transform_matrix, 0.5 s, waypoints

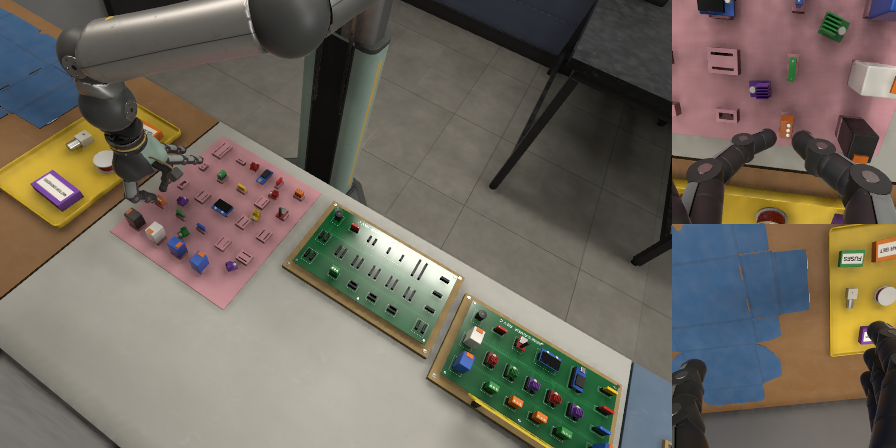R 536 -449 333, 0 0 -100, 0 100 0, 126, tips 0 -75 145, 23 74 147, 0 74 147, -23 74 147. L 553 -15 51, -8 0 -100, 100 5 -8, 12, tips 0 16 144, 23 -103 129, 0 -14 147, -23 -102 129. Base. Camera 795 484 728, -51 -21 -84, -56 82 13
right matrix: -1.000 0.000 -0.002 0.536 0.000 1.000 0.002 -0.449 0.002 0.002 -1.000 0.333; gripper: 0.126; thumb: 0.000 -0.075 0.145; index: 0.023 0.074 0.147; middle: 0.000 0.074 0.147; ring: -0.023 0.074 0.147
left matrix: -0.050 0.996 -0.079 0.553 0.999 0.050 0.001 -0.015 0.005 -0.079 -0.997 0.051; gripper: 0.012; thumb: 0.000 0.016 0.144; index: 0.023 -0.103 0.129; middle: 0.000 -0.014 0.147; ring: -0.023 -0.102 0.129
base: 0.000 0.000 0.000

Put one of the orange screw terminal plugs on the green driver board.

right matrix: -1.000 0.000 -0.002 0.536 0.000 1.000 0.001 -0.449 0.002 0.001 -1.000 0.333
left matrix: -0.050 0.996 -0.079 0.553 0.999 0.051 0.001 -0.013 0.005 -0.079 -0.997 0.051; gripper: 0.018; thumb: 0.000 0.020 0.144; middle: 0.000 -0.019 0.147; ring: -0.023 -0.102 0.130
